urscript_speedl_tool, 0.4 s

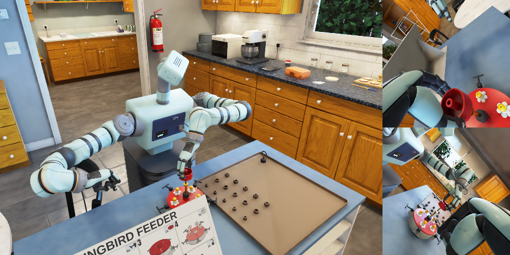R -253 552 662, 35 91 25, 74 -42 52, 0, tips 18 37 68, 14 40 105, 5 37 63. L -25 582 793, 1 100 -1, 43 1 90, 47, tips 13 -9 104, 20 -68 105, 6 -68 105. Base. Camera 752, 0 45 89, 100 1 0

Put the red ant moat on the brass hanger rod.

speedl(in_tool([0.000, 0.000, 0.000, 0.00, 0.00, 0.00]), a=5) # right
rq_move(255) # right
set_thumb([0.000, 0.000, 0.000]) # right
set_index([0.000, 0.000, 0.000]) # right
set_middle([0.000, 0.000, 0.000]) # right
speedl(in_tool([-0.001, 0.001, 0.023, 0.00, 0.00, 0.00]), a=5) # left
rq_move(154) # left
set_thumb([0.000, 0.000, 0.000]) # left
set_index([0.000, 0.000, 0.000]) # left
set_middle([0.000, 0.000, 0.000]) # left
set_base([0.000, 0.000, 0.000])
